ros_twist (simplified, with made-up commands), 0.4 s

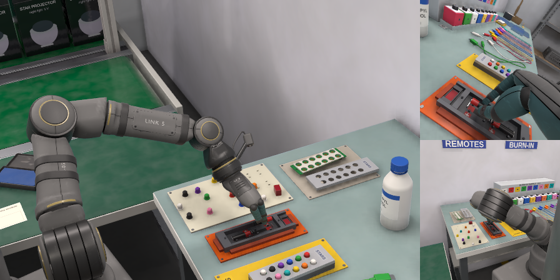R 464 -4 37, 30 -7 -95, -18 -98 1, 0, tips 13 30 105, 13 47 106, 5 37 56. Base. Camera -159 -921 965, 41 73 -55, 84 -53 -8

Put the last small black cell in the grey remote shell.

twist: {linear: {x: 0.000, y: 0.000, z: -0.001}, angular: {x: 0.00, y: 0.00, z: 0.01}}
gripper: {position: 0.000}
thumb: {thumb_x: 0.000, thumb_y: 0.000, thumb_z: 0.000}
index: {index_x: 0.000, index_y: 0.000, index_z: 0.000}
middle: {middle_x: 0.000, middle_y: 0.000, middle_z: 0.003}
cmd_vel: {linear: {x: 0.000, y: 0.000}, angular: {z: 0.000}}
